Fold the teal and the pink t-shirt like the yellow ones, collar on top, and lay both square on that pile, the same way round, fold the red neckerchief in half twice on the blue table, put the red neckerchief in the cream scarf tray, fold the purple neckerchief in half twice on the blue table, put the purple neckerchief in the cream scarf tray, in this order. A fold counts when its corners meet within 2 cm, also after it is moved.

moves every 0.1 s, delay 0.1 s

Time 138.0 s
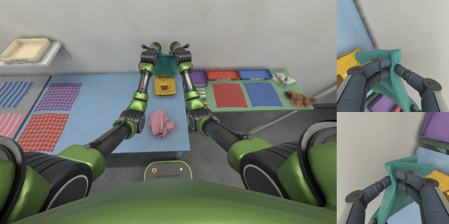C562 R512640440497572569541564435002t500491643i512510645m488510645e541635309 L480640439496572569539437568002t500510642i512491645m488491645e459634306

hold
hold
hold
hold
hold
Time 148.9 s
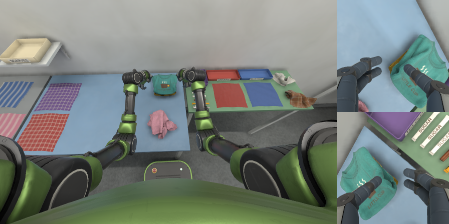C562 R528670404499593537571527435040t500471646i512528646m488528647e551650290 L461670401497593537566474571040t500529646i512472647m488472647e447650285

hold
hold
hold
hold
R500500499 L500500500
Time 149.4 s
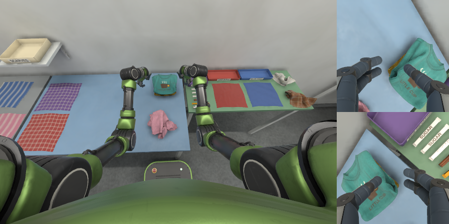C562 R529668407499593536573525436040t500471646i512528646m488528647e551648293 L459668403497593536567475570040t500529646i512472647m488472647e447648288

R500505499e500505501 L500505500e500504502
R500513499e500513501 L500513499e500512502
R500522499e500521501 L500522499e500521502
R500528499e500527501 L500528499e500526501
R500530499e500529501 L500529499e500528502
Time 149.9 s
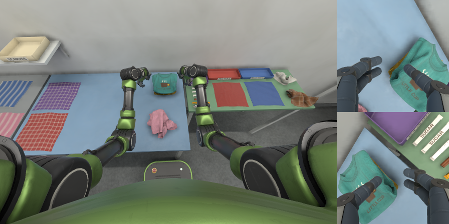C562 R528664408499593536573525437040t500471646i512528646m488528647e551642295 L459664404497593536567475570040t500529646i512472647m488472647e447642289

R500526499e500528502 L500525499e500527502
R500517499e500520502 L500517499e500519502
R500507499
hold
hold
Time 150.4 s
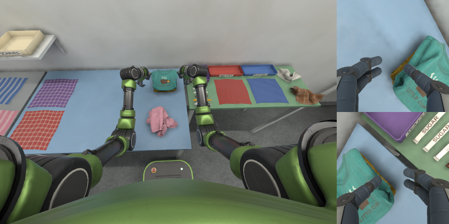C561 R530662411499593536573525436040t500471646i512528646m488528647e551641298 L460662407497593536567475570040t500529646i512472647m488472647e447641293

hold
R499500509501502500500t500502500i500499500m500498500 L500500509500498500500t500499500i500502500m500502500
R499500519502504501500t500507498i500496499m500495499 L499500519501497499500t500497500i500504500m500504500
R498500530502506502500t500503500i500499500m500498500 L499500531502495498500t500493498i500505499m500505499
R497499537503508503500t500509498i500493499m500493499 L499500538503493497500t500496500i500504500m500503500
R496500541503509504500t500501501i500498501m500497501 L499500542503491496500t500495499i500504499m500504499
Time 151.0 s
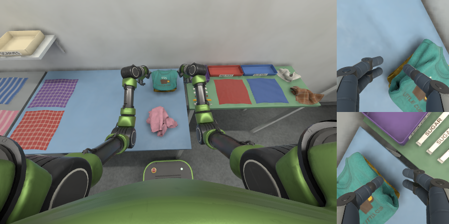C561 R529662416500593537570526434033t500475645i512526646m488525646e551639301 L460662412497593537565474571034t500526646i512475647m488475647e447639296

R496500543504511505500t500502500i500498500m500498500 L499500544504490495500t500490497i500508498m500508498
R497501543504511505500t500509497i500493498m500493498 L498501543504490495500t500496500i500504500m500505500
R497501541504512505500t500504500i500495500m500495500 L499502542504490495500t500498500i500501500m500501500
R497502537504511505500t500503501 L499503538504490496500t500494498i500506499m500505499
R498503533504510504500t500500502i500498501m500497501 L499504534504491496500t500497501i500504501m500503501
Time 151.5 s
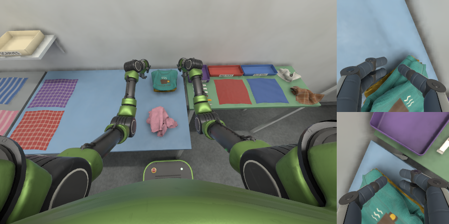C561 R528663432500591540559533426019t500483643i512519645m488518646e549631311 L459663429498592540554468577021t500519644i512481646m488481646e448631307

R498504527504508503500t500503501i500496501m500497500 L499505527504493497500i500503501
R499505521503507502500m500497500 L500506522503495497500t500500502i500502501m500502501
R499509516t500505498i500496499m500496499 L500509516t500498499i500503499m500503499
R499512512501502501500t500512495i500491497m500490497 L500512512501498499500t500490496i500509497m500508497
R500516509t500500501i500499500m500500501 L499515509t500498499i500502499m500502499
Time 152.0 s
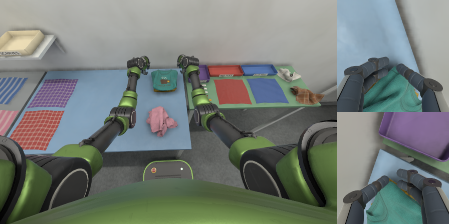C561 R527665443500590544549538422013t500485645i512515647m488514646e547624319 L459665440498590543545462581013t500515645i512485646m488485646e448624315

R500517507t500497502m500502501 L500517506t500495499i500504499m500504499
R501517504 L500517504t500505503i500496502m500497502
R500514502 L500514501
R499509500 L502509500t500505502
R497505499 L503505499500501501500
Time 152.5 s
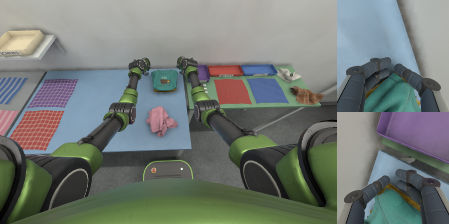C561 R527671446500590544549538422011t500485646i512514647m488514647e547621322 L459672444498590543544462581008t500513645i512488646m488487646e449620318

R494501498 L506501499
R492500498 L508499499
R491499499 L509499499500500500500
R490498499 L510498500
R489498499 L511498500
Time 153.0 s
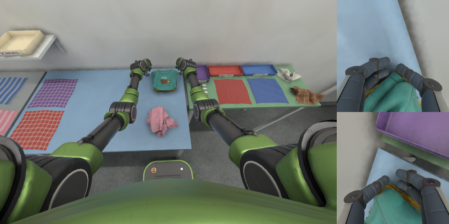C561 R525673447500590544549539422012t500485646i512514647m488514647e546620322 L461673444497590543545462581012t500515646i512486647m488486647e450620319

R489498499 L512498500
R488498499 L512498500
R488498499 L512498500
R488498499 L512499500
R489499499 L512499499
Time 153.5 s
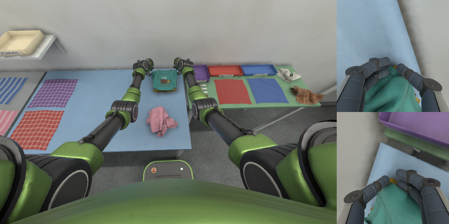C561 R521673447500590544549539422012t500485646i512514647m488514647e544619323 L465673444498590543545462581012t500515646i512486647m488486647e452618320

R490499499 L511499499
R490499499 L510498499
R492499499 L509498499
R492499498 L508499499
L507499499m500504499
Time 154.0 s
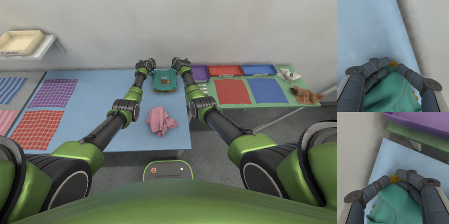C561 R518672447501590545549539422013t500485646i512514647m488516647e542618324 L469673445497590543545462581014t500515646i512486647m488482648e453617321

R493500497m500497499 Lm500507498
Rm500495499 Lm500509497
Lm500511497
Rm500494498 Lm500512497
Rm500493498 Lm500513496
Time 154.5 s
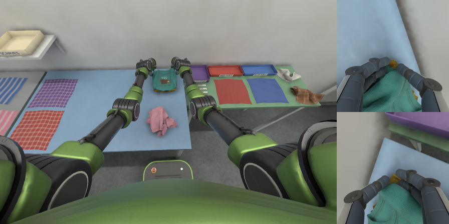C561 R517672448501589545549538422014t500485646i512514647m488518648e542617324 L469673445497590543546463581015t500515646i512486647m488480648e454617321

Rm500492498 Lm500513496
Rm500492497 Lm500513495
Rm500491497 Lm500513495
Rm500491497 Lm500513495
Rm500490497
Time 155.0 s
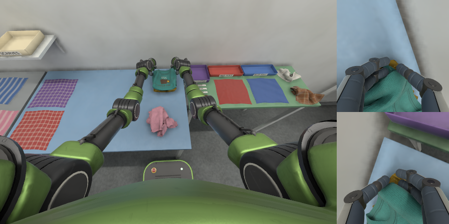C561 R517672448501590544549538422013t500485646i512514647m488516647e542617324 L470673445497590543546463581011t500515646i512486647m488488645e454617321

Rm500496499 Lm500504499
Rm500503501 Lm500497502
Rm500505502 Lm500494503
Lm500493503
Rm500503501 Lm500493503
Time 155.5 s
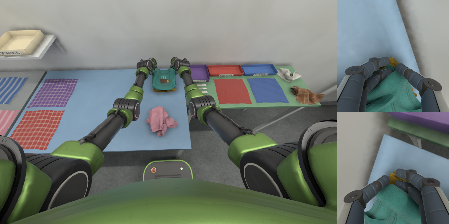C561 R516672447500590544549539422011t500485646i512514647m488512646e541617324 L471673445498590543545462581009t500515646i512486647m488493644e454617321

Lm500492503
L500500498m500491503
Rm500502501 Lm500490503
R502499499 L498500498m500490503
R505499499m500503501 L495501497m500490503
R509499498 L491500497500500500500m500489503
R511499498 L489500496
R513498497 L487500496m500490503
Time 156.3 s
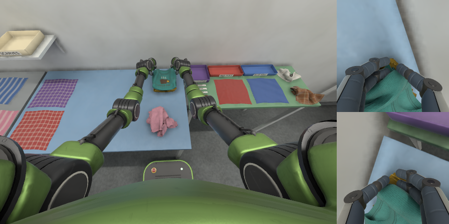C561 R517672447500590544549539422012t500485646i512514647m488514647e542617324 L470672445498590544545462581011t500515646i512486647m488488646e454617321

R513496497m500500499 L486499495m500490503
R514496496 L485497495
R515495495500499500500t500498500i500502500m500501500 L485495494t500503500i500497500m500501499
R516490491499498499500t500497500i500503500m500502500 L484491491499501501500m500504498
R517483486498497499500 L483485485498503501500m500505498
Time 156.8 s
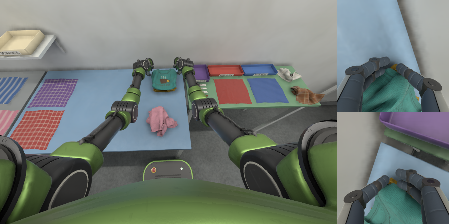C561 R522672446500590544549538422013t500485646i512514647m488515646e544620322 L464672444498590543545462581017t500516646i512486647m488478649e451620319

R518474477496496498500t500496500i500504500m500504500 L482477477496504502500t500503500i500496500m500501499
R519466469495496498500t500498500i500502500m500502500 L481471469495505502500i500497500
R518461461494495497500t500495500i500505500m500505500 L482466462494506502500t500505500i500495500m500496500
R517460455493494497500t500498500i500502500m500502500 L482465457493506503500t500502500i500498500m500498500
R515465452492493497500t500495500i500505500m500505500 L483468454492506503500t500505500i500495500m500496500
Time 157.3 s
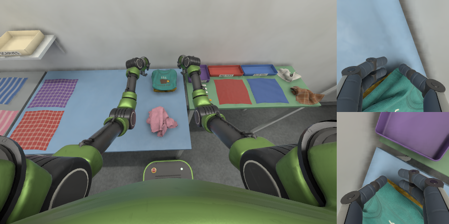C561 R529662438500592540553534423021t500480646i512518647m488519647e548627316 L458664435498592539550467580022t500520646i512481647m488481647e448626313

R513472451491493497500t500498500i500502500m500502500 L484473454491506502500t500502500i500498500m500498500
R510480451491494497500t500496500i500505500m500505500 L485478454490506502500t500504500i500496500m500496500
R508486451490495497500t500498500i500502500m500502500 L486482455490506501500t500502500i500498500m500498500
R506489450490495498500t500496500i500504500m500504500 L487485454490505501500t500504500i500496500m500496500
R506491450490496499500t500498500i500502500m500502500 L488486454490505501500t500502500i500498500m500498500
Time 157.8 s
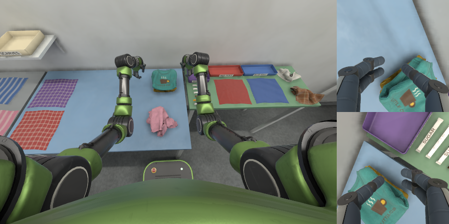C561 R534652420501595531561524424032t500475646i512524647m488524647e551634309 L451654418498596529557477579032t500525646i512476647m488476647e444633306

R505492449490496499500t500497500i500504500m500503500 L489488454491504501500t500503500i500497500m500496500
R505493450491496499500i500502500 L489489455491504501500m500498500
R504495451491497499500t500497500i500503500m500503500 L491491456491503500500t500503500i500497500m500497500
R503495452492497499500m500502500 L492492458491503500500t500502500
R502496455492497499500t500498500i500502500m500503500 L493494460492503500500t500502500i500498500m500498500
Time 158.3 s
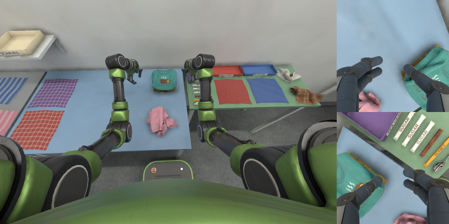C561 R536649400501598519565514426039t500472646i512527647m488527647e552639301 L447650401498598518562487577039t500529646i512473647m488473647e442637300

R502497457493497499500t500498500i500502500m500502500 L494495462493503500500i500498500
R502498461493498499500i500502500m500502500 L495497465494502501500t500502500m500498500
R502499464494498499500 L495498469494502501500
R501499474 L497499477
R501500484497499500500 L498499486497501500500
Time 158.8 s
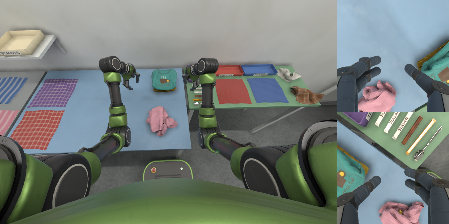C561 R536648384502599510568506427044t500469646i512530647m488530647e553643295 L444648387498600509564494576044t500531646i512470647m488470647e441640295

hold
hold
hold
R500499499
hold
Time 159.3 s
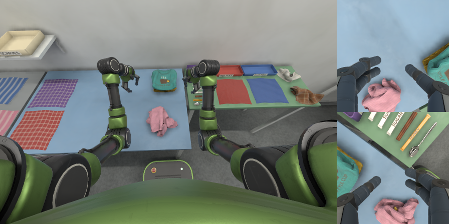C561 R537648380502600507569504427045t500469646i512530647m488530647e553644293 L444648383498600507565496576045t500532646i512470647m488470647e441641294

R500496499e500497501 L500496499e500496501
R500490499e500491501 L500490499e500490501
R500481499e500482501 L500482499e500482501
R500473499e500475502 L500473499e500475502
R500465499e500470504 L500465499e500470504
R500465499e500469503 L500465499e500469503
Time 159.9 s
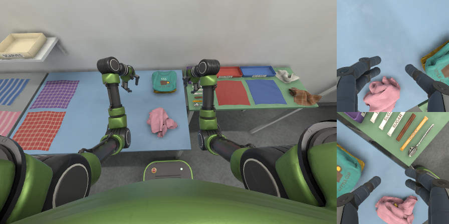C562 R537651373502600507569504428045t500469646i512530647m488530647e554648286 L444651375498600507565496576045t500532646i512470647m488470647e442645286

R500466499e500469503 L500466499e500469503
R500469499e500470501 L500469499e500470501
R500471499e500471500 L500471499e500470501
R500471499e500471500 L500471499e500470501
R500472499e500471500 L501471499e500471500
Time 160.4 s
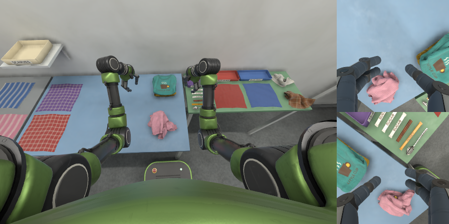C561 R535645379502600507568504427045t500469646i512530647m488530647e551643293 L442645382498600507565496576045t500532646i512470647m488470647e439640294

R500471499e500471501 L501471499e500471501
R500472499e500471501 L501471499e500471501
R500475499e500472498 L500476499e500472499
R500483499e500478497 L500483499e500478498
hold
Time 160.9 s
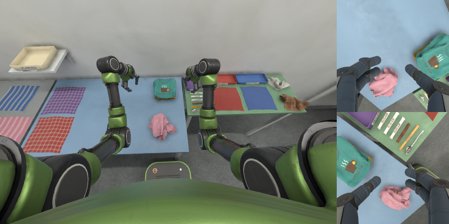C562 R536649375502600507569504428045t500469646i512530647m488530647e553646288 L444649377498600507565496576045t500532646i512470647m488470647e441643289

hold
hold
hold
R497502492500499500500t500506500i500495500m500495500 L501502492t500494500i500506500m500506500
R494506485500498500500 L502506484
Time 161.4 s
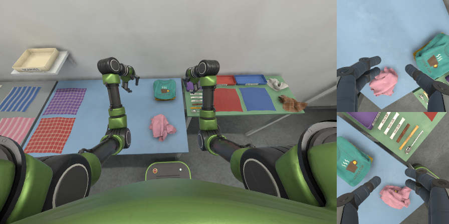C561 R531654381502600507569504428044t500469646i512530647m488530647e548649294 L438654383498600507565496576045t500532646i512470647m488470647e436646294

R489511475499497500500t500506500i500495500m500495500 L504511475499500500500
R486514469499496500500t500502500i500499500m500499500 L505515468499501500500t500497499i500503499m500503499
R483517463499495500500t500507498i500494499m500494499 L506518463t500490497i500508498m500508498
R480521459499494500500t500501500i500497500m500497500 L507521458498501500500t500495499i500504499m500504499
R478524455498494500500t500506498i500495499m500495499 L508523454498501500500t500491497i500507498m500507498
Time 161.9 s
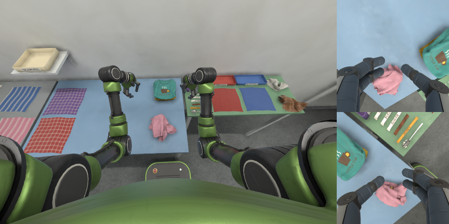C561 R526659371501600507572504431030t500477645i512524646m488524646e547652286 L440659373498600506565497576026t500522644i512479646m488478646e437650286

R476525452498493500500t500498500i500500501m500500501 L508525450498501500500t500504502i500497501m500498501
R475526449498493500500t500498500i500501500m500501500 L509527447498501500500m500497501
R474528446498492500500 L509528445498501500500t500506502
R473529444497492500500 L509529444498501500500
R473529444497492500500 L509529443498502500500
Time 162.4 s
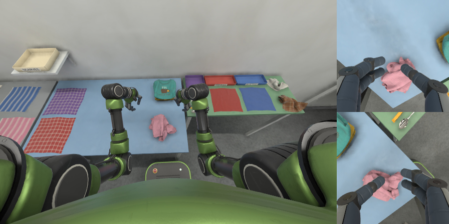C561 R517669352501600505578502438030t500476645i512523647m488523647e547657268 L443669354498600504566498575029t500524646i512478646m488478646e439657267

R474528445497493500500 L509529444498502500500
R475528447498493500500 L509528446497501500500
R476526450498493500500 L509526449497501500500
R478525453498493500500 L508524452
R479522457498494500500 L507522456
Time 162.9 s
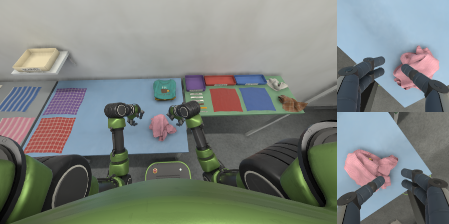C561 R507680332502600501584499446030t500476645i512523646m488523646e552658251 L447680334498600501568501574030t500524646i512477647m488477646e441658243

R482520461498495500500 L506520460499501499500
R484516467499496500500 L506517466
R487514473499496500500 L505514472499501500500
R492509481 L503509481
R496505490
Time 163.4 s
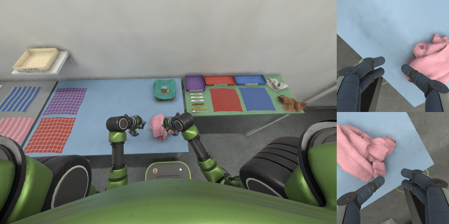C561 R500687319502600500588498452030t500476645i512523646m488523646e558658242 L449687320499600499568501573030t500524646i512477647m488477646e442656226

L501502496
hold
hold
hold
R493501502500499500500t500498500i500502500m500502500 L497497500
R486504504500497500500 L493495501
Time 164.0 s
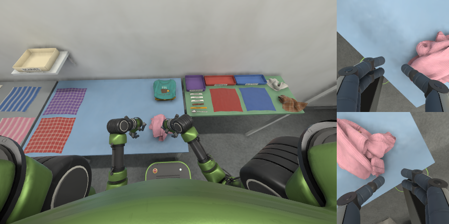C561 R499688317502600499588498453030t500476645i512523646m488523646e560657241 L449688318498600499569502573030t500524646i512477647m488477646e442655223

R478507507500496500500 L488493503
R474510509500495500500 L485492505
R472512511500494501500 L481490506
R472515510500493501500 L479489507
R475517509500493501500 L477488507
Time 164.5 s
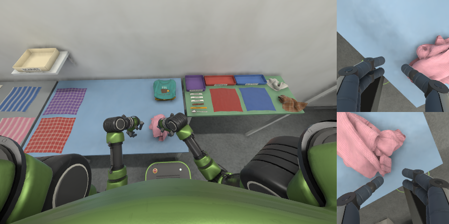C561 R492691320502600499590498457034t500474645i512525647m488525647e556658246 L445686320498600499569502573030t500524646i512477647m488477646e443656226

R480519507500493500500 L476487507
R487521504500494500500 L475486507
R493522502 L475486507
R497523500 L476486507
R499524500 L477487507
